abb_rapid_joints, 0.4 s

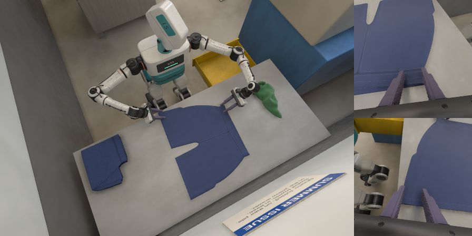R joints 88 77 -82 117 122 -67 -49, 395 -196 830, 6 64 -77, 100 -10 0, 44. L joints 85 48 -75 66 121 -90 -75, 546 225 830, -6 -64 -77, -100 9 0, 44. Torso joints 172. Base. Camera 901 -286 2154, -31 12 -94, 43 90 -2
T_ROB_R: MoveAbsJ [88.2,77.2,-82.0,117.2,121.6,-67.5,-48.9], vmax, fine, tool0;
T_ROB_R: g_MoveTo 44.1;
T_ROB_L: MoveAbsJ [85.1,47.9,-74.7,66.1,120.9,-89.5,-74.9], vmax, fine, tool0;
T_ROB_L: g_MoveTo 44.2;
Set_torso [172.4];
Set_base [0.0,0.0,0.0];

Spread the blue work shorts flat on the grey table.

T_ROB_R: MoveAbsJ [87.7,77.2,-82.2,117.3,121.3,-67.0,-49.1], vmax, fine, tool0;
T_ROB_L: MoveAbsJ [84.8,47.9,-74.7,66.2,120.8,-89.3,-75.1], vmax, fine, tool0;
Set_base [-0.2,0.0,0.0];
